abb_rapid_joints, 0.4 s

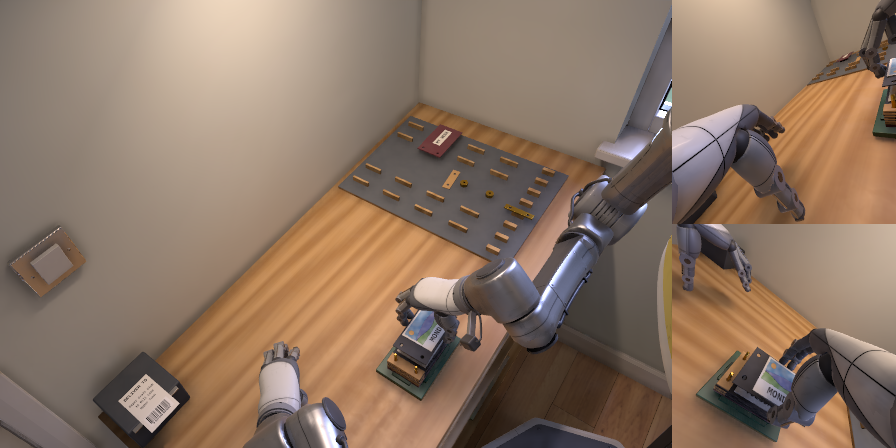R joints 8 21 -64 119 -23 -99 81, 415 -80 90, 2 -1 -100, 95 -30 2, 67, tips 12 9 134, 26 92 136, 7 92 136, -11 45 63. L joints 29 37 -51 93 71 -31 -21, 611 87 66, 5 -33 -94, -53 79 -31, 104, tips 9 10 133, 25 -112 135, 6 -113 135, -11 -113 131. Torso joints 905. Base. Camera 342 416 956, 28 -60 -75, -94 -33 -9
T_ROB_R: MoveAbsJ [8.1,20.6,-64.3,118.7,-22.5,-99.0,80.9], vmax, fine, tool0;
T_ROB_R: g_MoveTo 66.5;
T_ROB_R: Set_thumb [11.8,9.2,134.1];
T_ROB_R: Set_index [25.8,92.0,135.7];
T_ROB_R: Set_middle [7.1,91.8,135.5];
T_ROB_R: Set_ring [-11.0,45.3,62.9];
T_ROB_L: MoveAbsJ [29.2,37.5,-51.0,92.8,70.9,-31.1,-20.7], vmax, fine, tool0;
T_ROB_L: g_MoveTo 103.7;
T_ROB_L: Set_thumb [8.8,9.9,133.1];
T_ROB_L: Set_index [24.9,-112.4,134.9];
T_ROB_L: Set_middle [6.5,-112.6,135.3];
T_ROB_L: Set_ring [-11.3,-113.3,131.3];
Set_torso [905.0];
Set_base [0.0,0.0,0.0];

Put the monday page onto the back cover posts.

T_ROB_R: MoveAbsJ [8.0,20.3,-64.4,117.7,-22.6,-98.1,81.3], vmax, fine, tool0;
T_ROB_R: g_MoveTo 51.5;
T_ROB_R: Set_thumb [12.4,16.0,133.9];
T_ROB_R: Set_index [25.6,89.5,135.7];
T_ROB_R: Set_middle [7.0,87.3,134.5];
T_ROB_R: Set_ring [-11.0,44.4,63.5];
